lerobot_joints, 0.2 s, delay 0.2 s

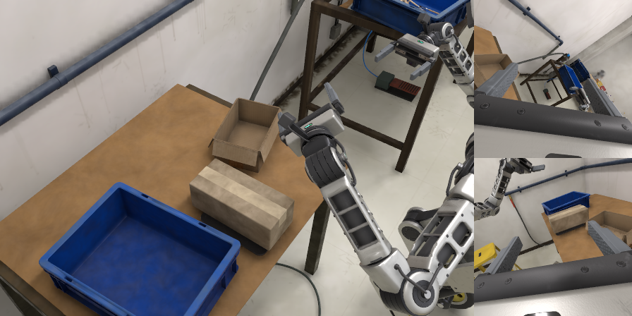R joints 17 33 4 128 -76 70 -30, 375 -110 316, 23 97 -10, 97 -23 -4, 110. L joints 9 74 27 108 -51 57 3, 434 320 447, 64 -76 -12, -58 -57 58, 110. Torso joints 326. Camera 82 1048 1130, 41 -55 -73, -81 -59 -1
{"right_j1.pos": 17.3, "right_j2.pos": 33.2, "right_j3.pos": 3.8, "right_j4.pos": 128.0, "right_j5.pos": -75.7, "right_j6.pos": 69.8, "right_j7.pos": -30.5, "right_grip.pos": 100, "left_j1.pos": 9.2, "left_j2.pos": 74.2, "left_j3.pos": 27.3, "left_j4.pos": 108.0, "left_j5.pos": -50.7, "left_j6.pos": 57.1, "left_j7.pos": 2.5, "left_grip.pos": 100, "t1.pos": 326.2}

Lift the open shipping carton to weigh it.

{"right_j1.pos": 17.3, "right_j2.pos": 33.2, "right_j3.pos": 3.8, "right_j4.pos": 128.0, "right_j5.pos": -75.6, "right_j6.pos": 69.9, "right_j7.pos": -30.5, "right_grip.pos": 100, "left_j1.pos": 7.0, "left_j2.pos": 69.0, "left_j3.pos": 9.5, "left_j4.pos": 110.5, "left_j5.pos": -43.6, "left_j6.pos": 30.4, "left_j7.pos": 18.8, "left_grip.pos": 84, "t1.pos": 326.2}
